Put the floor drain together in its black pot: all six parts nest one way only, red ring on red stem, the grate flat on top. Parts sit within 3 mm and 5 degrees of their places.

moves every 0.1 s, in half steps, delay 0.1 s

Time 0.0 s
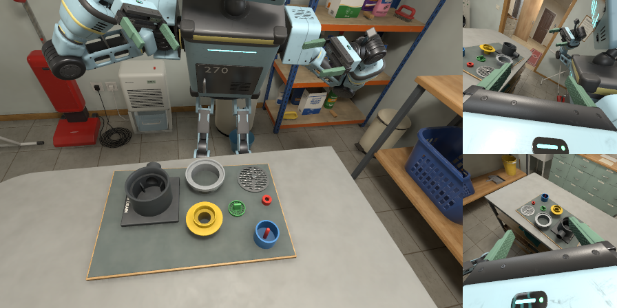C547 R463569404560550438447467422110e377597433 L570576424405507468468475591110e643631487

hold
B501502500
B504507500
B509513500
B514519500
B517525500
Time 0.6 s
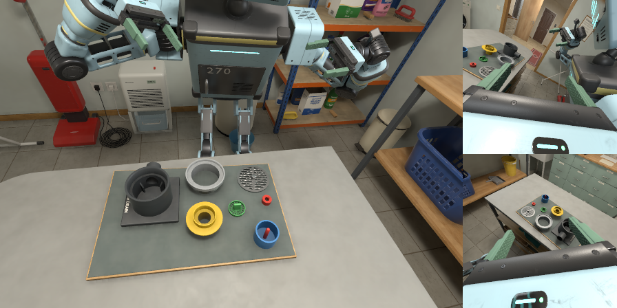C547 R466569402560550438447467422110e380597432 L573576422405507468468475591110e646631486

B520530500
B522532500
B523534500
B523534500
B522533500
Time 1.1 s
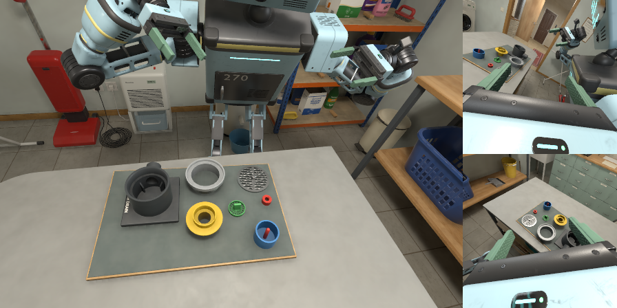C547 R486569390560550438447467422110e400597419 L593576410405507468468475591110e666631473

B521531499
B519528499
B515523500
B511517500
B508511500
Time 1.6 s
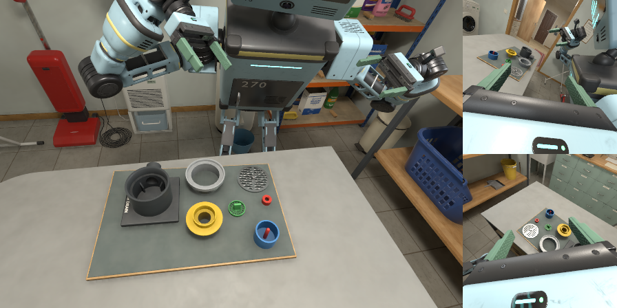C547 R501569381560551438447467422110e415597410 L608576401405507469468475591110e681631464

hold
hold
hold
hold
hold
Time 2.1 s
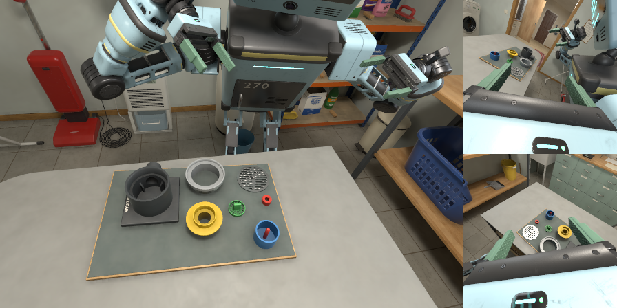C547 R501569381560550437447467422110e416597410 L608576401405507469468475591110e682631464

hold
hold
hold
R514518482508506503460
R530538464517510506460
R541552453523514509460
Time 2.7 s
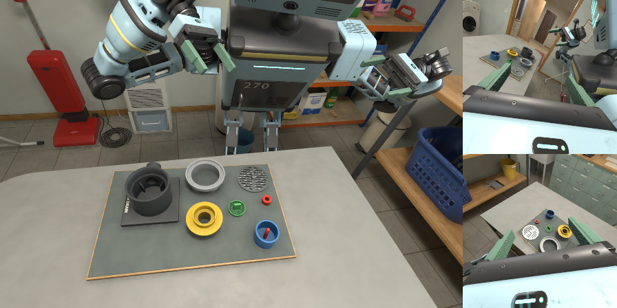C547 R503571378557554438445469422095e419596406 L608576401405507469468475591110e682631464

R544556450526518513460
R544558450528520513472
R545558452528520513500e558488445
R541556455528520513500e547476458
R539554457528520513500e538466467
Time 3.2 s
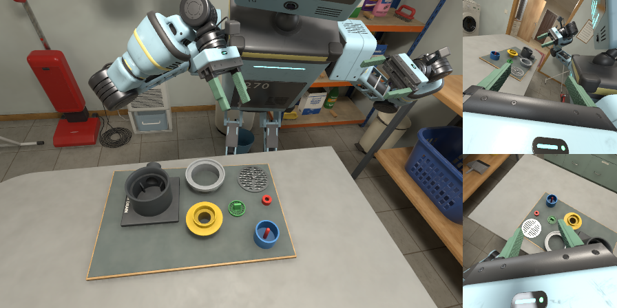C547 R514585366542572445436481426070e431594392 L608576400405507469468475591110e682631464

R537554457528520513500e541468469
R537554459528520511500e543472471
R536556461528520511500e547482470
R536554461528518511500e549480472
R536556461530518512500e553488471
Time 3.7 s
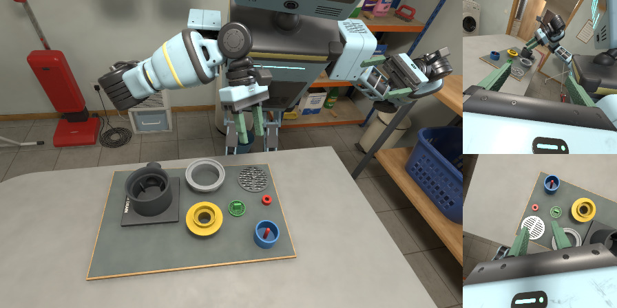C547 R525602354522590463423492436045e445585382 L608576400405507469468475591110e682631464

R536558463528520511500e557496473
R536564465528520511500e559496475
R534566466528518513500e558498479
R530570468528518511500
R527574475526518511500
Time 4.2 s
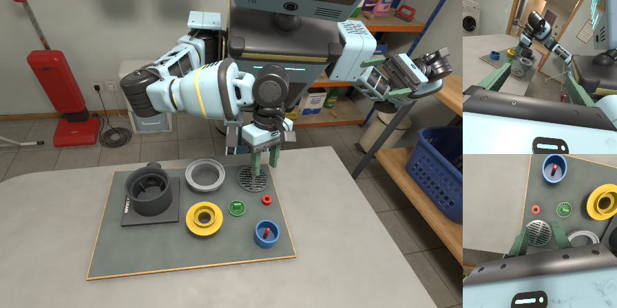C547 R534619344507599486414499450045e462585375 L609576400405507468468475591110e682631464

R516570484521516509500
R507550493513510506500
R502526498506506503500
R500510500
hold
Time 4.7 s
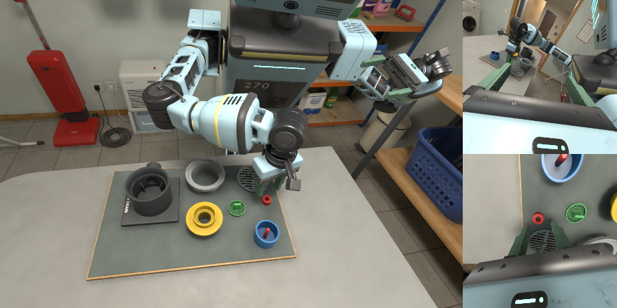C547 R537632341499600500409500459045e469590373 L608576400405507469468475591110e682631464

hold
R505522495
R509544491
R507546493
R502532498
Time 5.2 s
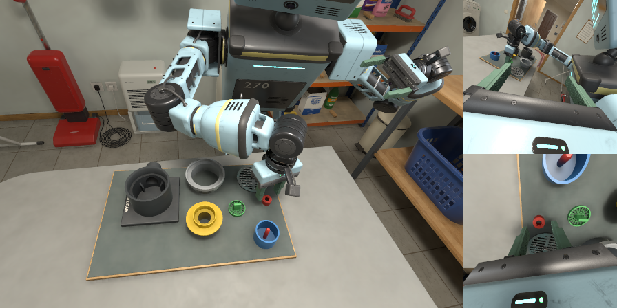C547 R538639340500600500409500459045e470594373 L609576400405507469468475591110e682631464

R500516500
hold
hold
R500500500502500500460
R500500500502500500460
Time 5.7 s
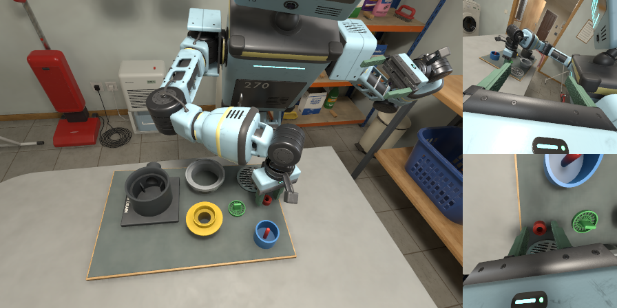C547 R538642339500600501409500459043e470595374 L609576400405507469468475591110e682631464

R500500500500500500460
R500500500500500500472
hold
hold
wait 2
R500470498
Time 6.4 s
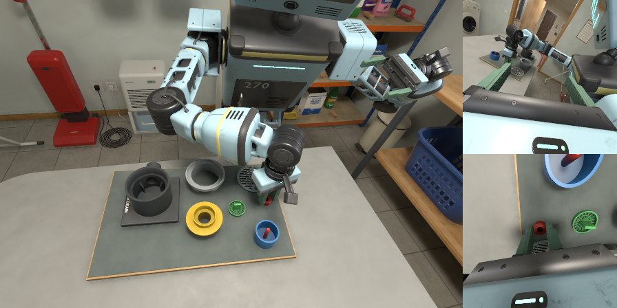C547 R538642339500600501409500459025e470595374 L608576400405507469468475591110e682631464

R499440490
R496428464
R490438437
R486460415
R486484405
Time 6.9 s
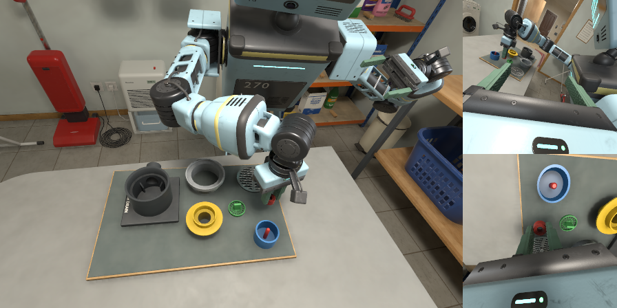C547 R536627327500600501409500459025e477585372 L608576400405507469468475591110e682631464

R488496417
R490498437
R494502465
hold
hold
